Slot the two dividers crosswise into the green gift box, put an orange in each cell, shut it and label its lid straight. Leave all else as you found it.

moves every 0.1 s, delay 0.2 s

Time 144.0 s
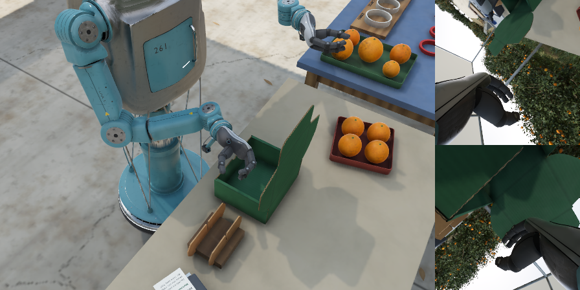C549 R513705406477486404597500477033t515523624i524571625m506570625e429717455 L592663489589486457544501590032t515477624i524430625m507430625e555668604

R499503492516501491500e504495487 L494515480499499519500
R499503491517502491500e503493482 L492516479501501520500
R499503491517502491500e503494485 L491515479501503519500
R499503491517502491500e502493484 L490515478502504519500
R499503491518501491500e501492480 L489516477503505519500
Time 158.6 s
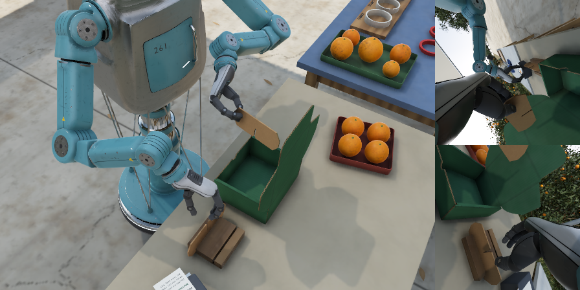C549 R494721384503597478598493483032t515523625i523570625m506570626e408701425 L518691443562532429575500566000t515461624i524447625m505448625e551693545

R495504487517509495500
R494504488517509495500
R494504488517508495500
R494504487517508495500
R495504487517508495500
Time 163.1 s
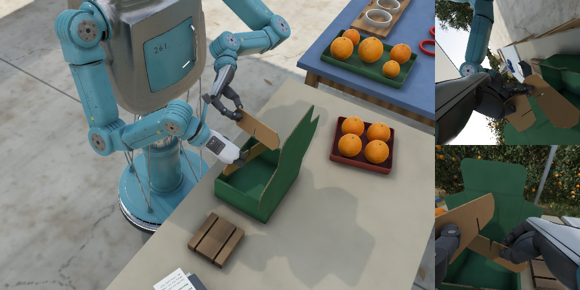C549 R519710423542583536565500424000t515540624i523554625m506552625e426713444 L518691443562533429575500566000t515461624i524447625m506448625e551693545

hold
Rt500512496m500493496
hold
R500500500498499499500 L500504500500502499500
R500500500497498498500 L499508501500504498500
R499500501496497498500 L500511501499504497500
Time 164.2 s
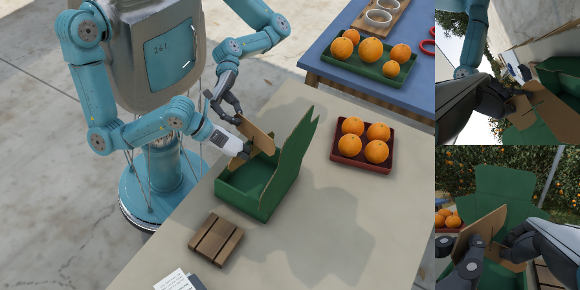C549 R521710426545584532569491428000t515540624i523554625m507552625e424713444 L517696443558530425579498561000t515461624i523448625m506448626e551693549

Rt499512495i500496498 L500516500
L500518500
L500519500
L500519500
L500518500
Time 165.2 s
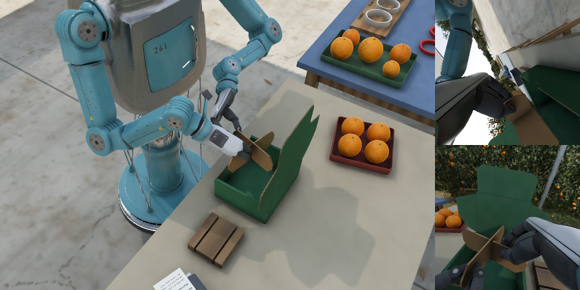C549 R521710426545584531569490429000t515540624i524554625m507552625e424713443 L518712443559529424579498561000t515461624i523448625m506448626e546701555

hold
hold
Rt499511496i499496499m498492496
L499499500
hold
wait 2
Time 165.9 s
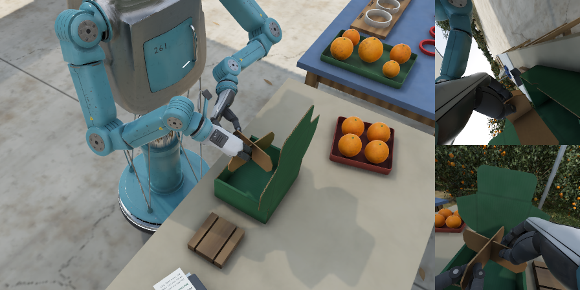C549 R521710426545584531569490429000t515540624i524554625m506552625e424713444 L517712443559529424579498561000t515461624i523448625m506448626e546701555

Lt500493498i499503499m500504498
Lt500499500i500501500m500501500
Lt500501500i500499500m500499500
L499499502t500501500i500498500m500498500
L495497507t500502499m500498499
L491496513500500501500t500503500i500497500m500497500
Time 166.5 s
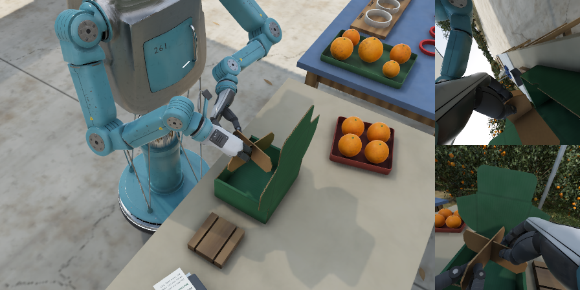C549 R521710426545584531569490429000t515540624i524554625m505552625e424713443 L517712443558529424580498561001t515463625i524446625m506447626e546701555

L493494521499498503500t500508500i500492500m500490500
L501495526499495506500t500512500i500487500m500485500
R503502499499497499500 L519499521499492510500i500488500
R507504496499494499500 L536505512499490513500
R511507492500490499500 L544507507498489514500
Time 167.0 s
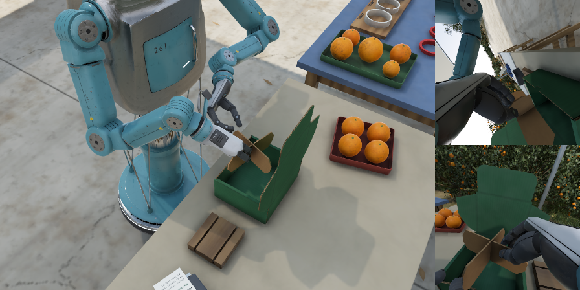C549 R521710426545584531570489429000t515540624i524554625m505552625e424713443 L516710453560533427577503564022t515472625i523436625m506435626e544702561

R515509489500486499500 L545508506498489514500
R516513488500485498500 L545508506498489515500e504494517
R515519489500486498500t498511496 L545508506498489515500e504494514
R509526493500491499500 L544508506498489514500e503495512
R503531497 L544508507498489514500
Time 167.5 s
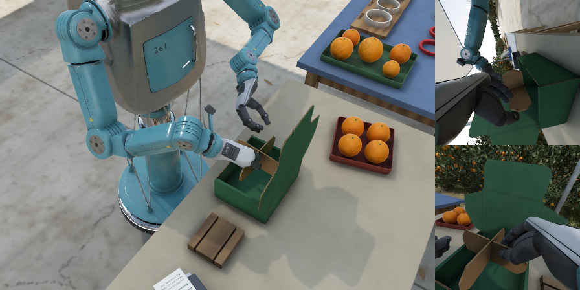C549 R528715421539583540583487446000t515540624i524554625m505552625e426709437 L539714457563547438559524577030t515476624i523431625m506431626e546700573

R500533500 L545507507498488514500
R500532500 L545507506498488514500
R500526500 L545508506498489514500
R499519500 L545508506499489514500
R500514500 L545507507499489514500
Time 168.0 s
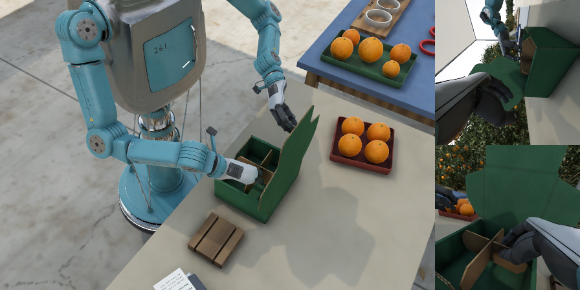C549 R529731420537583542586487451000t514540624i524554625m505552625e425710438 L563719461560562449533539586030t515476624i523431625m506430626e548698578

R500511500 L545507507498489514500
R500507500 L546508507498489514500
L546507506498489514500
L543507506498490514500
L539507506499490513500
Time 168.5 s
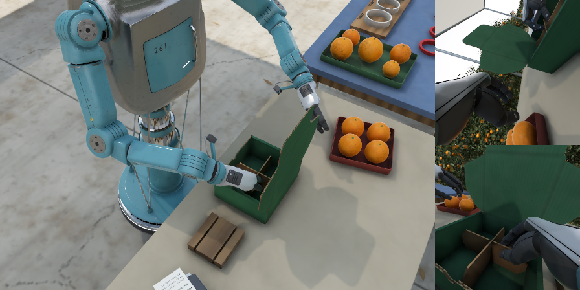C549 R529737420537583542586487451000t514540624i524554625m505552625e425711440 L587724465551575458504547588030t515476624i523431625m506430626e551694578

L531505505499492510500
L521504503499495506500
L511502502
Rm500491495 L503500501500499501500
hold
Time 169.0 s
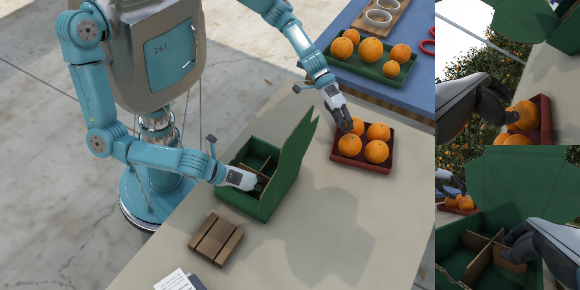C549 R529737420537583542586487450000t514540624i524554625m505552625e425711440 L603727467542583462484548586030t515476624i523431625m506430626e556689574

hold
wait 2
L500501499
hold
L499501500
hold
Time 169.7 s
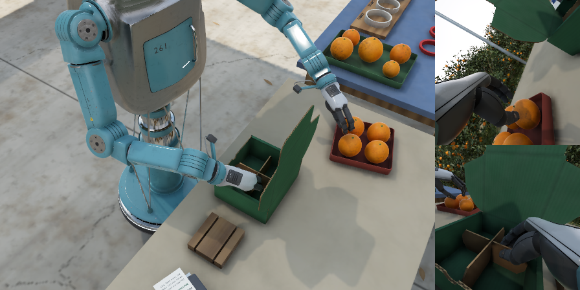C549 R529737420537583542586487450000t514540624i524554625m506552625e425711440 L603727467542583463483548586030t515476624i523431625m506430626e556688574

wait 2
Lt500501500i500498500m500501499
Lt500508501i499489502m499509494
Lt500521502i496476502m499522477
Lt500531499i494471499m500523462
Lt500528497i493475496m501514461
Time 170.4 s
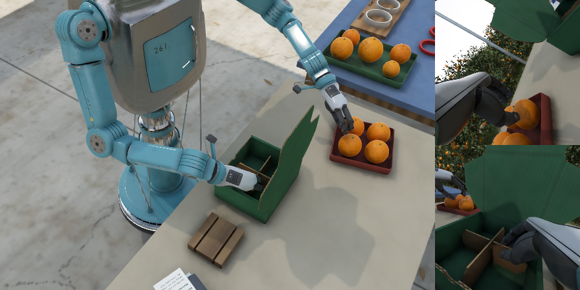C549 R529737420537583542586487450000t514540624i524554625m506552625e425711440 L603727467542583463483548586035t515480625i523424627m506436622e556689574

Lm501503475
Lm500502489
Lm500501494
Lm500501496
hold
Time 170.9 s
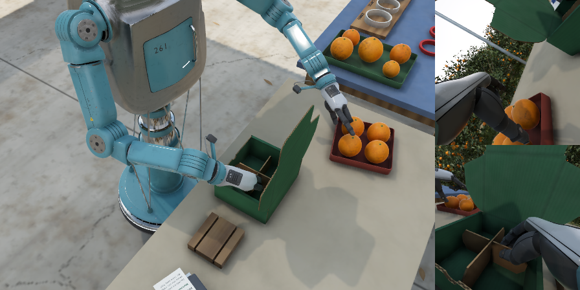C549 R529737420537583542586487450000t514540624i524554625m506552625e425711440 L603727467542583463483548586071t515511623i516395624m506456578e556689574

hold
hold
Lt501501500
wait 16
Rt499510497
hold
hold
hold
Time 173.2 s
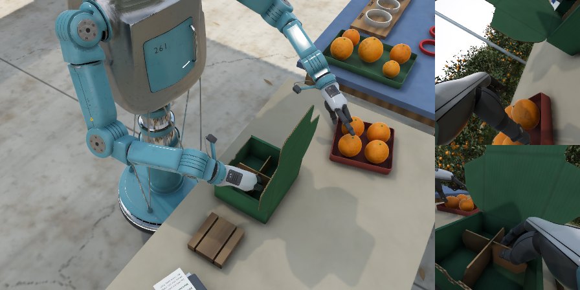C549 R529737420537583542586487450000t514539624i524554625m506551625e425711440 L603727467542583463483548586073t516513623i515395624m506456575e556689574

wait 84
Rt500508497i499498499m500494496 L504506497t500491502i500508502
Rt500502499i500499500m500498499 L508513494i500509503m500500499
Rt500499500i500501500m500501500 L511519492501500500500t500494501i500506501
R500499500t499499500i500501500m500501500 L511521491t500496501i500504501
R499491499t499498500i500502500m500502500 L510519492t500493501i500508501m500500498
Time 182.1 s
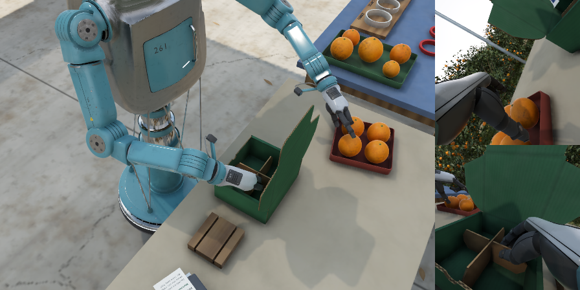C549 R529737420537583542586487450000t515539624i524554625m507552625e425711440 L605730466542583463483547586064t516507624i515400625m506456575e556689571

R498481498t500498500i500503500m500502500 L508515493t500487502i500510501m500500497
R497468496t500494500i500507500m499508500 L505509496i500508500m500500497
R496461495t501493500i500507500m500510500 Li500503500m500500497
R497465496i500506500 L499502500500500500500m500500497
R498475498 L499502500m500500497
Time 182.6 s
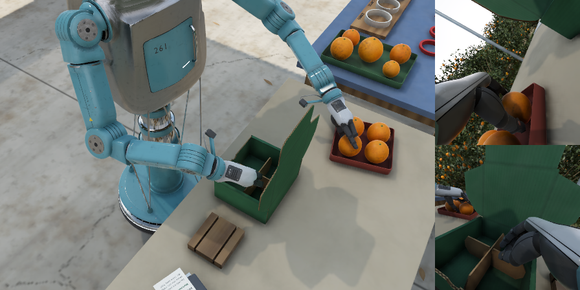C549 R528729419537583542586487450007t514535624i524558625m506556625e425710438 L610738462542583463483547587045t515496626i516415628m506456571e557689563

R499486499 Lm500500497
Rm500501500 Lm500500497
Lm500500497
Lm500500497
hold
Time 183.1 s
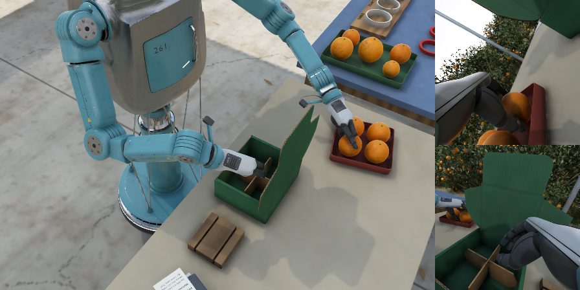C549 R527718418537583542586487450019t515530624i524564625m506564625e425708434 L609738462542583463483547586045t515495626i516415628m506456567e556689563

Lm500499498
R499500499 L500500500
R493497495497499499500 L500493500
R486494491494499497500 L499482501
R475489484491499495500 L498466501t501495500
R465485479487498493500 L495456504t500497500
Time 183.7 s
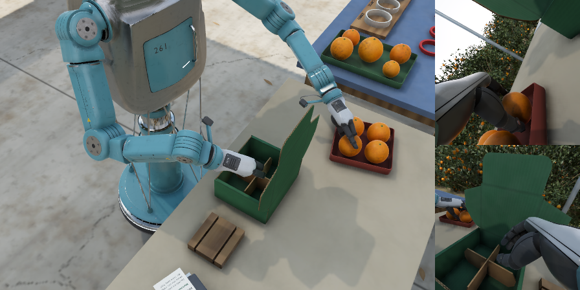C549 R526717417537583541586485451020t515530624i524564625m506564625e424708434 L609737462542583463483547587045t515496626i516416629m506455563e557689564

R460483475485497492500 L485454509
R458483474484497492500 L473460513501501501500t499508498i499483496m500501511e504487527
R458482474483497492500 L462472511503502503500t499502498i499489496
R458482474483497492500e458491500 L453485506505502506500t499498498i499492496
R458483473484497492500e460490502 L447495501506503508500t500493499
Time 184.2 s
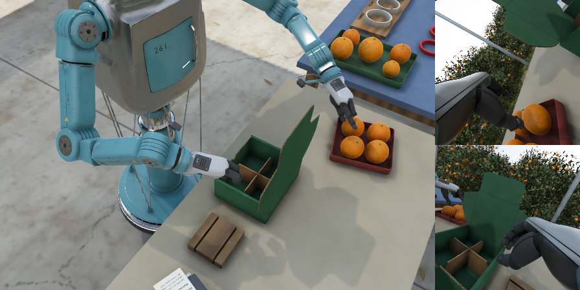C549 R508710405547586522584464460020t515530624i524564625m506564625e405706431 L603717466541583463483547587041t516492626i516417629m506456565e560683574

R459484473484497492500e463489504 L447499498506503508500t500495500i500505499m500500501
R473489482489498495500 L465500497505502505500t500497500i500506500
R490496493 L487501498i500507500
Li500502500
Lt501493500i501507500m500500499
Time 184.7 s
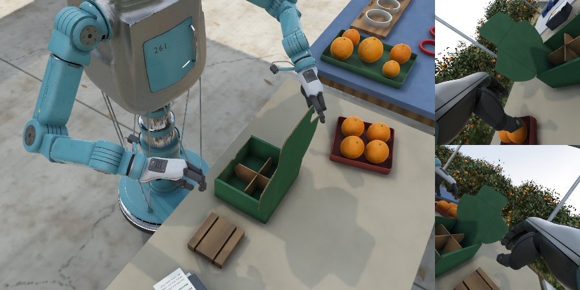C549 R488701392558582501580444477020t515530624i524564625m506564625e386701432 L578713467531590470482536591039t515488624i515414625m506456574e559683576

Lt500499500i500502500m500500501
L501501500t500501500i500502500m500500501
R500500500 L509505500499499499500t500507500i500496500m500500501
L518510499498499498500t500511500i500490500
L529515498496499496500t500513500i500487500
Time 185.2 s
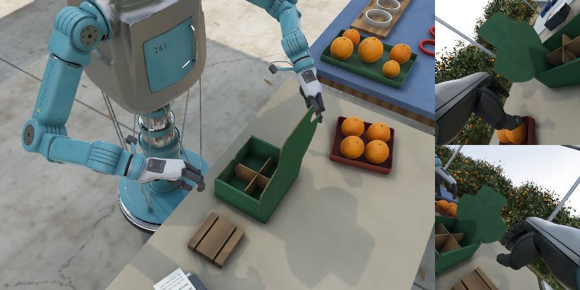C549 R488701391558582501580444478020t515530624i524564625m506564625e386701432 L578713467530591470482536592033t515486624i515420625m506456575e559683576

L538520498495498495500
L542523499495498495500
L541522499495498495500
L532517498496498495500
L521511499
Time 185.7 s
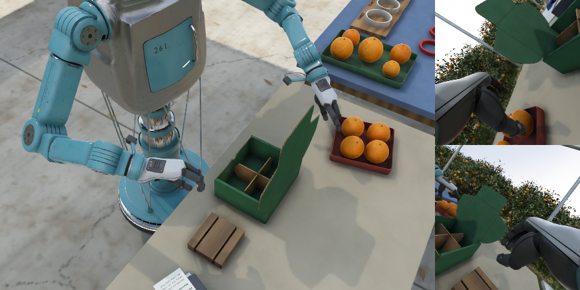C549 R488701391558582501580444478020t515530624i524564625m506564625e386700432 L595722466537586466483543589054t515500624i515406625m506456575e558685574

L510505499499499498500
hold
hold
hold
L500500500
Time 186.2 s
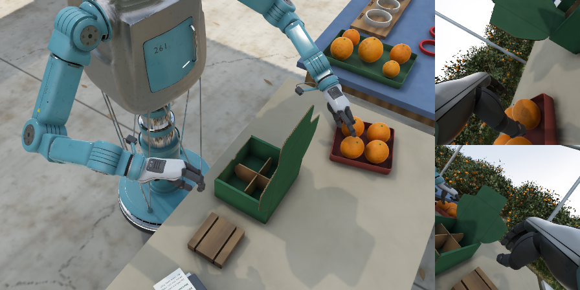C549 R488701391558582501580444478020t515530624i524564625m506564625e386700432 L605727465542583463483547586055t515501624i515406625m506456575e557687571

hold
hold
L501500501
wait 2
L501501499
L503506497t500503500i500497500
L506513494499501501500
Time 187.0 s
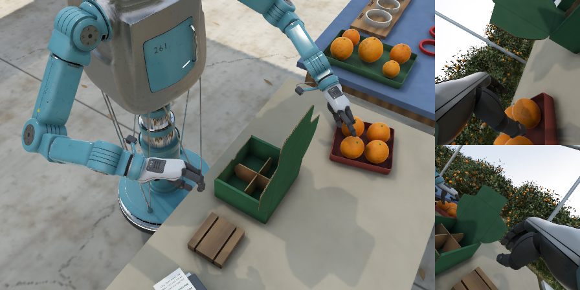C549 R488701391558582501580444478020t515530624i524564625m506564625e386700432 L605727465542583463483547586055t515501624i515406625m506456575e557687571

L509519491
L511521490
L509519491
L508515493
L504509497
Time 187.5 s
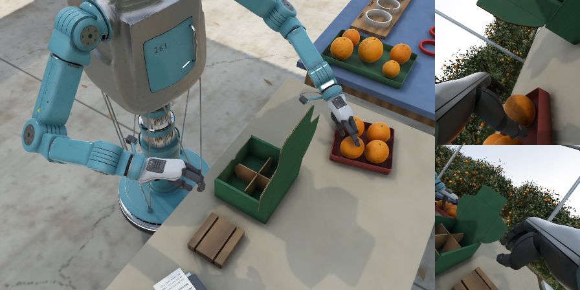C549 R488701391558582501580444478020t515530624i524564625m506564625e386701432 L609735461541583462483548586059t515504624i515403625m506456575e558687565

hold
L500500500
hold
Lt500497500i500504500
Lt500491500i500509500
Lt500488500i500513500
Lt500488500i500511500
